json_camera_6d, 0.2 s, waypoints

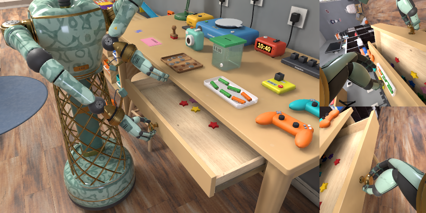R -33 72 900, 67 1 74, 40 83 -37, 28, tips 14 19 104, 18 60 105, 2 58 105. L 6 -108 880, 75 26 61, -45 -48 75, 36, tips 13 -15 105, 18 -64 106, 3 -63 105. Camera 584, -2 -83 -55
{"right": {"position": [-0.033, 0.072, 0.900], "rotation": [0.623, -0.551, -0.555, 0.404, 0.834, -0.375], "gripper": 0.028, "thumb": [0.014, 0.019, 0.104], "index": [0.018, 0.060, 0.105], "middle": [0.002, 0.058, 0.105]}, "left": {"position": [0.006, -0.108, 0.880], "rotation": [-0.488, 0.839, 0.242, -0.451, -0.479, 0.753], "gripper": 0.036, "thumb": [0.013, -0.015, 0.105], "index": [0.018, -0.064, 0.106], "middle": [0.003, -0.063, 0.105]}}

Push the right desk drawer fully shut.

{"right": {"position": [-0.031, 0.071, 0.902], "rotation": [0.622, -0.554, -0.553, 0.408, 0.833, -0.375], "gripper": 0.032, "thumb": [0.014, 0.017, 0.104], "index": [0.018, 0.063, 0.105], "middle": [0.002, 0.061, 0.105]}, "left": {"position": [0.008, -0.108, 0.881], "rotation": [-0.488, 0.839, 0.241, -0.452, -0.479, 0.753], "gripper": 0.020, "thumb": [0.013, -0.025, 0.105], "index": [0.018, -0.058, 0.106], "middle": [0.003, -0.056, 0.105]}}
